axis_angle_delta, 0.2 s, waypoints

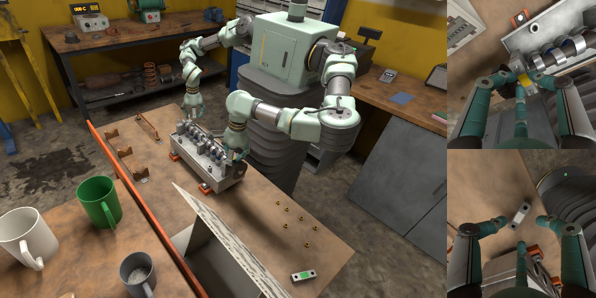R 307 -288 73, 0 0 -100, -50 87 0, 56, tips 0 -36 147, 32 18 147, -31 18 147. L 419 141 169, -1 -3 -100, 2 -100 3, 21, tips 0 22 147, 15 -9 146, -13 -10 145. Base. Camera 885 609 780, -50 -57 -65, -77 63 5

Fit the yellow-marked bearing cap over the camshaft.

right position: 0.0 0.0 0.0; gripper: 5.6; thumb: 0.0 0.0 0.0; index: 0.0 0.0 0.0; middle: 0.0 0.0 0.0
left position: 0.0 0.0 0.0; gripper: 0.6; thumb: 0.0 0.0 -0.2; index: 0.2 0.1 -0.1; middle: -0.1 0.1 -0.1
base: 0.0 0.0 0.0
